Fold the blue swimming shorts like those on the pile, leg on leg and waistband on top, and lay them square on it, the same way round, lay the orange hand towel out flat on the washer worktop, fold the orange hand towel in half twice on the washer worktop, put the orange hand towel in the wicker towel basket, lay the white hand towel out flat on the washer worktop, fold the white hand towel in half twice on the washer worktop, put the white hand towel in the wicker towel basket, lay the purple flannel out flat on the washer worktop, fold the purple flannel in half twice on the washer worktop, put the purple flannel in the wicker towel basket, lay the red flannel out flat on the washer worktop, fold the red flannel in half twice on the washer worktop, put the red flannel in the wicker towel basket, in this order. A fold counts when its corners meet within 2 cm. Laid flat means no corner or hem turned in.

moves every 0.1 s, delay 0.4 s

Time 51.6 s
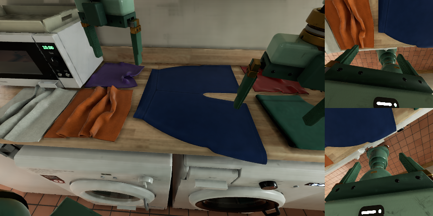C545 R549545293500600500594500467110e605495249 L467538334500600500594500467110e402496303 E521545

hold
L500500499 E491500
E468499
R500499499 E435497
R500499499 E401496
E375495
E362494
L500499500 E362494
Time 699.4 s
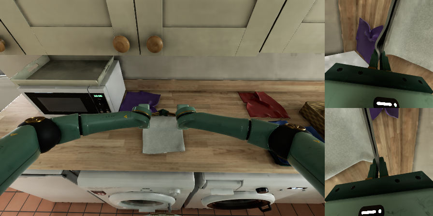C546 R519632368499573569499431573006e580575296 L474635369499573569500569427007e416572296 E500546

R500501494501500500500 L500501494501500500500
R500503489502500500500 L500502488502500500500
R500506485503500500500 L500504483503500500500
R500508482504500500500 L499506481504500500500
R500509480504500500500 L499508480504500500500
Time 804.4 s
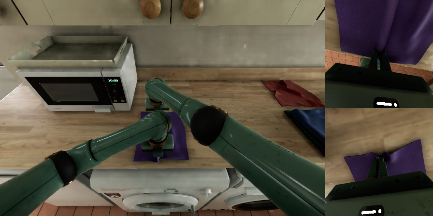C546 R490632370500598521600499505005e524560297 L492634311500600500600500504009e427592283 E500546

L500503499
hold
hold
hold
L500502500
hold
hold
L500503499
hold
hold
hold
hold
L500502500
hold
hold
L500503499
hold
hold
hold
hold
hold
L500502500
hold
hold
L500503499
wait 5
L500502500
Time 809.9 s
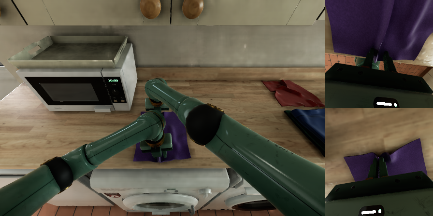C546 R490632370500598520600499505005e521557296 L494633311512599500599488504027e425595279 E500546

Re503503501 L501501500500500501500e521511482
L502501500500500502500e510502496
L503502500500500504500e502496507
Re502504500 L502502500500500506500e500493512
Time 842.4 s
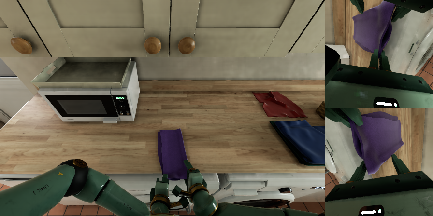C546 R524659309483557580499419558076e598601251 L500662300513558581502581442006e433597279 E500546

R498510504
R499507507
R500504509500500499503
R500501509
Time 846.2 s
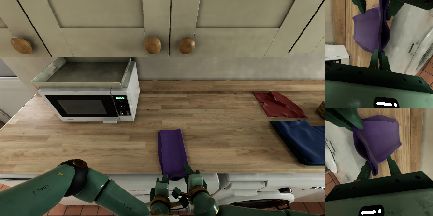C546 R523656307483557580498418558045e598600250 L500662300513558581502581442006e433597279 E500546

R500505495
R500504496500500500497
R500503497
R500502498
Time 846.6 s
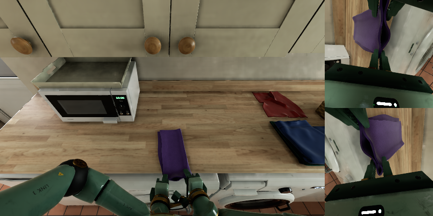C546 R523659305483557580498418558010e598601248 L500662300513558581502581442006e433597279 E500546

hold
hold
hold
hold
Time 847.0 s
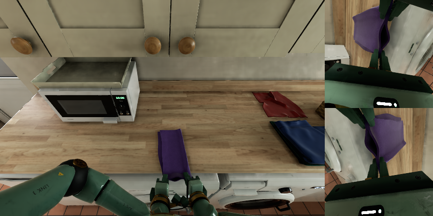C546 R523661303483557580498418558007e597602248 L500662300513558581502581442006e433597279 E500546

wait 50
R501494504497500500500 L500492506497500500500
R503486510494500500500 L499484512494500500500
R504478516491501500500 L499477517491500500500
R503474519489501500500e509488520 L499471520490500500500
R501469519489500500500e507487523 L499468520489500500500e488472524
R500467519489500499500e504488523 L499467519489500500500e489471523
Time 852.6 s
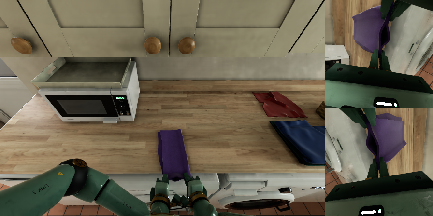C546 R524659305483559579499420560007e599600250 L500660302513560579502580439006e431594282 E500546

R500466515489500499500e502489520 L500465514489500500500e490473519
R500464510490500500500e501490519 L500464510490500500500
R499462507491500500500e500491517 L499462507492500500500
R499462505492500500500e498491518 L499461506493500501500
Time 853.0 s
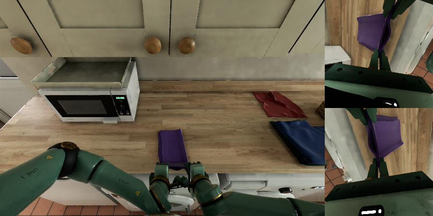C546 R524649311483569570499429570007e602596256 L499649309513570570502571430006e427586289 E500546

R500461504493501500500 L500461504493500501500
R500461503493501500500 L500461503493500500500
R500460502493500500500 L500460502493500500500
R499460500493500500500 L500460500494499500500
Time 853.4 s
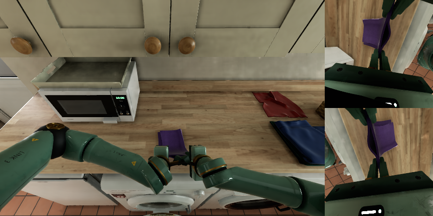C546 R524632316483580558498441581007e602591266 L499632314514580559502559419006e422573297 E500546

R500460499494501499500 L500460499495499500500
R500461499496501499500 L500461498496500500500
R500465499497501500500 L500466498496500501500
R500470498497500500500 L500471498497500501500
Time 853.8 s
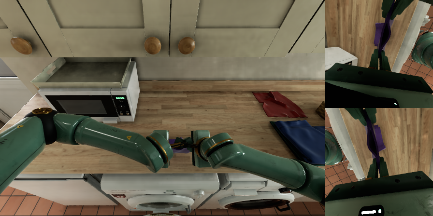C546 R524615317483585550498449586007e600586274 L499615315514585550502550414006e421563302 E500546

R500477498497500500500 L501478498498500500500
R500484499 L500484498
R500492499 L500491499499500500500
R500497499499501500500
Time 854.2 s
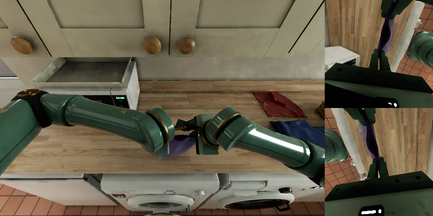C546 R524599316484588545498454589007e599578284 L499599314514588545502545411006e421551305 E500546

hold
hold
hold
hold
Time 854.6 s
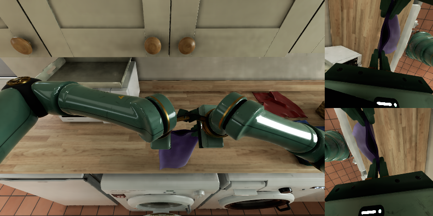C546 R524594315484589543498456590007e599573287 L499593314514589543502544410006e421548306 E500546

hold
hold
hold
hold
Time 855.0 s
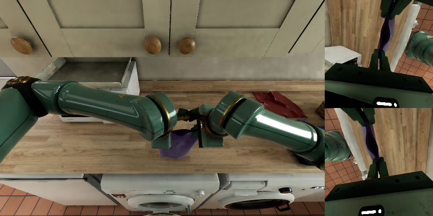C546 R524594315484589543498456590007e599573287 L499593314514589543502544410006e421548306 E500546

hold
hold
hold
hold
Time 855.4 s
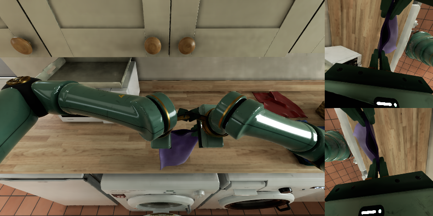C546 R524594315484589543498456590007e599573287 L499593314514589543502544410006e421548306 E500546

hold
hold
hold
hold
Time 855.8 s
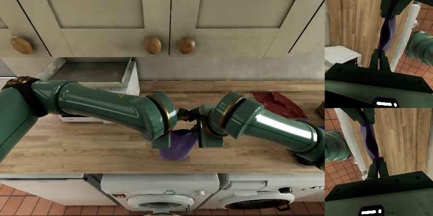C546 R524594315484589543498456590007e599573287 L499593314514589543502544410006e421548306 E500546

hold
hold
hold
hold
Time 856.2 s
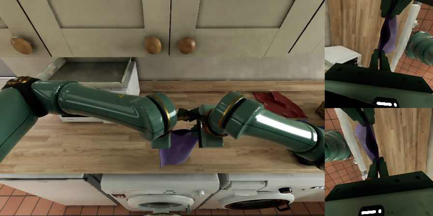C546 R524594315484589543498456590007e599573287 L499593314514589543502544410006e421548306 E500546

hold
hold
hold
hold
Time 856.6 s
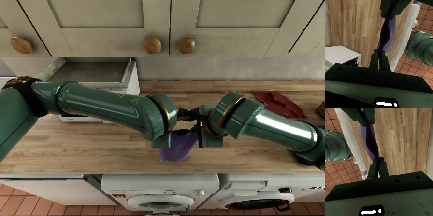C546 R524594315484589543498456590007e599573287 L499593314514589543502544410006e421548306 E500546

hold
hold
hold
hold
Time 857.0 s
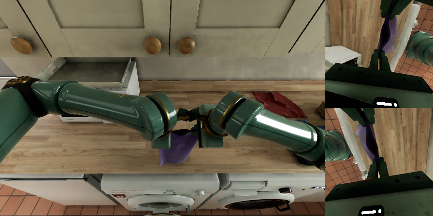C546 R524594315484589543498456590007e599573287 L499593314514589543502544410006e421548306 E500546

hold
hold
hold
hold
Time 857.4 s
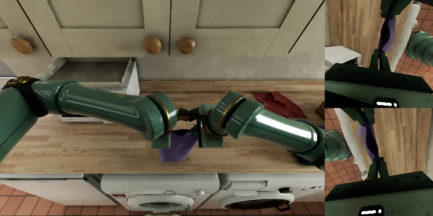C546 R524594315484589543498456590007e599573287 L499593314514589543502544410006e421548306 E500546

hold
hold
hold
hold
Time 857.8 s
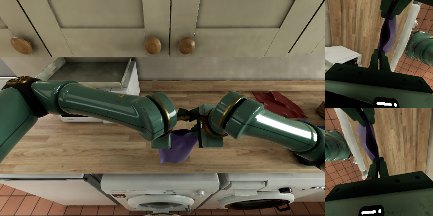C546 R524594315484589543498456590007e599573287 L499593314514589543502544410006e421548306 E500546

hold
hold
hold
hold
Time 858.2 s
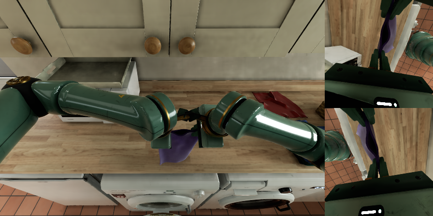C546 R524594315484589543498456590007e599573287 L499593314514589543502544410006e421548306 E500546

hold
hold
hold
hold
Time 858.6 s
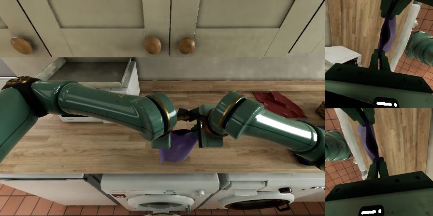C546 R524594315484589543498456590007e599573287 L499593314514589543502544410006e421548306 E500546

hold
hold
hold
hold
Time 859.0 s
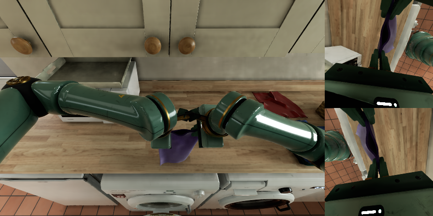C546 R524594315484589543498456590007e599573287 L499593314514589543502544410006e421548306 E500546

hold
hold
hold
hold
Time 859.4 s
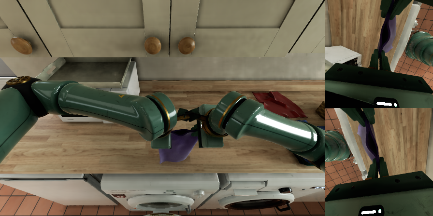C546 R524594315484589543498456590007e599573287 L499593314514589543502544410006e421548306 E500546

hold
hold
R499507501 L499507501
R499514504501500500500 L499514504501500500500
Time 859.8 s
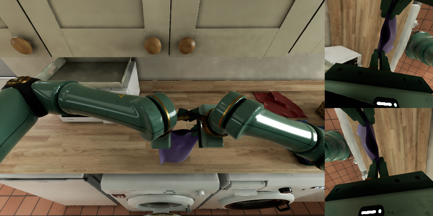C546 R524594315484589543498456590007e599573287 L499593314514589543502544410006e421548306 E500546

R500518509 L500518509
R501518515502500500500 L500518514502500500500
R500516520503500500500 L499516519502500500500
R500514523503500500500e494514492 L499514523502500500500
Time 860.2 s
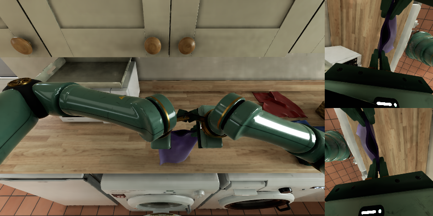C546 R524597316484589543498456590007e598576286 L499596315514589544502544410006e421550305 E500546

R499512525503500500500 L499512525503500500500
R500511525503500500500 L499511525503500500500
R500511525504500500500 L500511525504500500500
R500513524504500500500 L500512524504500500500
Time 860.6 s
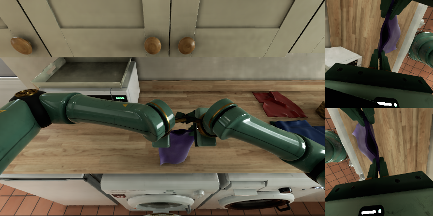C546 R524604325484587546498453588007e597582282 L499603323514588546502546411006e420556304 E500546

R500514523505499500500 L500514523504500500500
R500514522505499501500 L499515522505500499500
R500516521505500501500 L499516521505500499500
R500517521505500500500 L499517521505500500500
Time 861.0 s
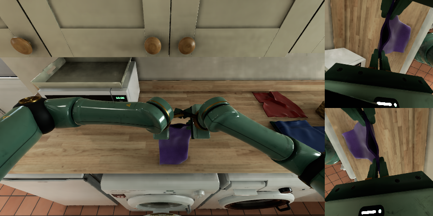C546 R524609335485585550498449586007e594585281 L499609334513585550502551414006e420560302 E500546

R500518520505500500500 L500518520505500500500
R500518519505500500500 L500518519505500500500
R500519518505500500500 L500519518505500500500
R500520517505500500500 L500520517505500500500
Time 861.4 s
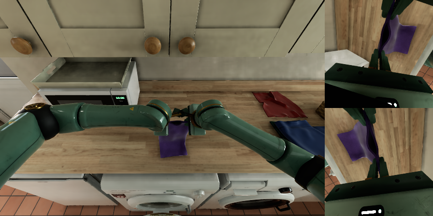C546 R523616345484582555498444583007e593587280 L499616343513582556502556417006e420565301 E500546

R500521516505500500500 L499521515505500500500
R500521514506500500500 L499521515505500499500
R500519512506500500500 L500519512505500499500
R500516510505500500500 L500516509505500500500
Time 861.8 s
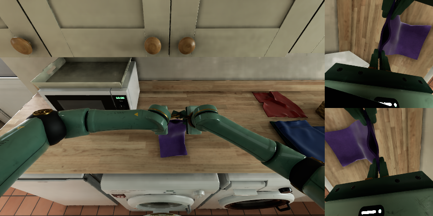C546 R523625353484578560498439579007e591589279 L498625351513578561501561421006e423569299 E500546

R500512507504500500500 L500513506505500500500
R500509504503500500500 L500509504
R500505502 L500504502502500500500
R500501500
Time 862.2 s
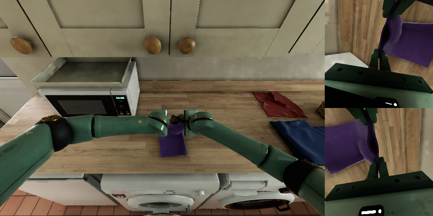C546 R523633359484574566498433574007e588591278 L498633357513574566501566425006e425573298 E500546

hold
hold
R500501495502501500500 L500501495501500500500
R500502490 L499503489502500500500
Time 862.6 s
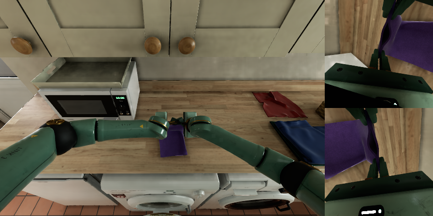C546 R523636360484572567498431573007e587592278 L498636358513572568501569428006e426575297 E500546

R500504484503500500500 L499505484503500500500
R500506481504500500500 L499505481503500500500
R499507480504500500500 L499507480503500500500
R499507481504500500500 L499507481504500500500
R499508481504500500500 L499508481504499500500e498510492
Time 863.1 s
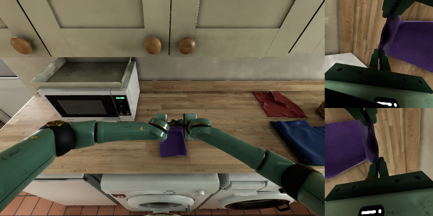C546 R523636357484571569498430571007e589594274 L498637355513571570501570429006e425577295 E500546

R499509481504500500500 L499509481504499500500e499510492
R499510482504500500500 L499510482504500500500
R499511482503500500500 L499512483504500500500
R499512483503500500500 L498513484504500500500
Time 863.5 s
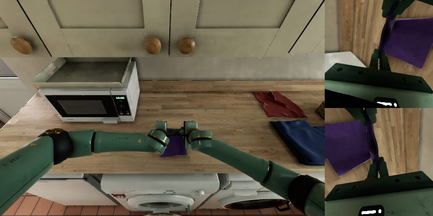C546 R523639350484567573498426568007e590596269 L498639348513568573501573432006e423581293 E500546

R499514484504500500500 L498513484504500501500
R500515485504500500500 L499514485503500501500
R500515486503500500500 L500515486503500500500
R500514488502500500500 L499514489503500500500
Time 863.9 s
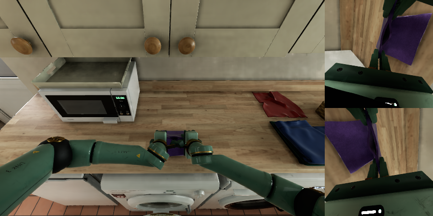C546 R522644342483563576498423563007e592600261 L498645339513563577502577436006e423587288 E500546

R500512491502500500500 L499513491502500500500
R500509493 L500510493
R500507495501500500500 L500507495501500500500
Le502500500
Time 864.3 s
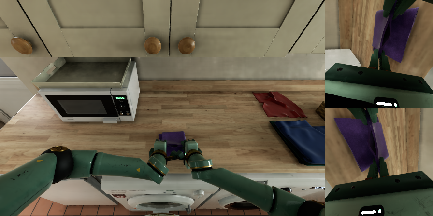C546 R522650336483559579499420560007e591603255 L498651333513559579501580440006e424592283 E500546

hold
L499500500
R500500500
hold
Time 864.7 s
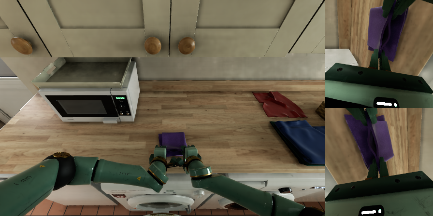C546 R522654333483557580498419558007e591604253 L498655331513558580501581441006e425593282 E500546

hold
R500501500 L500501500
R500503500 L500504500
R500505500 L500506500
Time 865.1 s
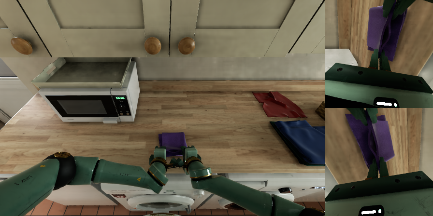C546 R522655333483557580498419558007e590604253 L498655331513558580501581441006e425593282 E500546

R500506500 L500507500
R500505500 L500507501
R500504500 L500506501
R500503500 L500504500
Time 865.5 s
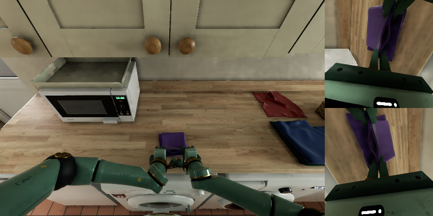C546 R522656333483557580499419558007e590604253 L497656331513558580501581442006e425593282 E500546

R500502501500500500505 L500503500500499500503
R500500501 L500501500
R500498501500500500504 L500498501500500500507
R500497502 L500497501
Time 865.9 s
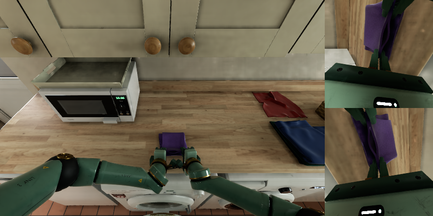C546 R522658334483557580499419558007e589604253 L498659331513558580501581442006e426594281 E500546

R500497502500500500509 L500497502500500500508
R500497502 L500497502
R500498500500500500505 L500497501500500500506
R500497498 L499497498
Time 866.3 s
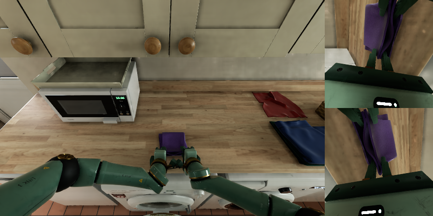C546 R522657334483557580498419558016e589604254 L498659332513558581501581442016e426594281 E500546

R501498494500500500507 L499497494500500500506
R502497490 L499496490
R502497487500500500504 L498496488500500500504e496501498
R503497487 L497497487e495502498
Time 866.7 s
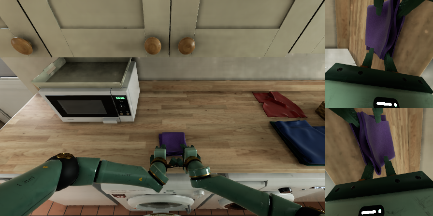C546 R522656334483557580498418558029e590604253 L497658332513558581501581442030e426594281 E500546

R502497487 L498497487e496503496
R502496487 L499497487
R502496487 L498495488
R502495488 L498495488
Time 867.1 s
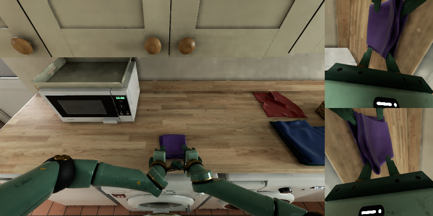C546 R523655330483557580499418558039e592604250 L497656327513558581501581442039e424594280 E500546

R502495489500500500503 L498494488500500500504
R503494489 L498494489
R502493489 L499494489
R502493490 L499493490
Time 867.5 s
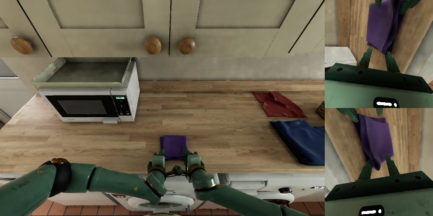C546 R524653324483557580499418558040e594604247 L496655322513558580501581441039e422596278 E500546

R502494492e504498498 L498494492
R501495494e504498499 L499495495
R501497496e502499499 L500497496
R500498498 L500498498
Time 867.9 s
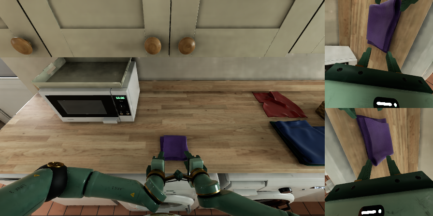C546 R525650320483557580498418558043e597603244 L496652317513558580501581441043e420597276 E500546

hold
hold
hold
R499498503500501499504 L492496498498500501500
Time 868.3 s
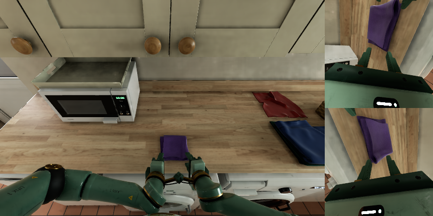C546 R526649318483557580499418558043e598602243 L495650315513558580501581441043e419598275 E500546

R498496506500501499508 L484491497494499501500e484493503
R496494509500502499500 L476487496491498502500e477489504
R495494512500502499503 L472484496489498502500e474487503
R494494514500502499500 L470483496489497502500e472486501
R494495514500502498504 L469483496489497502500
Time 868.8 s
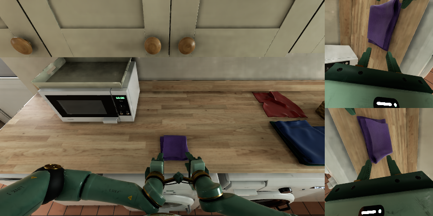C546 R525648319484557580498418558051e597603244 L493649315512560579501580439043e415596275 E500546

R493497515500502498500 L468483495489498503500
R491499516500502498505 L468484494489498503500
R488499517500503498500 L468484494490498502500
R488499518500503498504 L468484494491498502500
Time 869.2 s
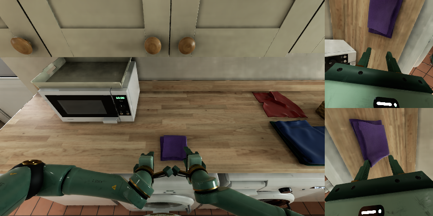C546 R523646324487557581499418558058e593604247 L481643313508572569502569428043e404590276 E500546

R487499518500503498500 L468484494491498503500e475478498
R487499518500503498503 L468484493491498503500
R489500516500503498500 L468484493491498503500
R491500514500502498500 L469485494491498503500
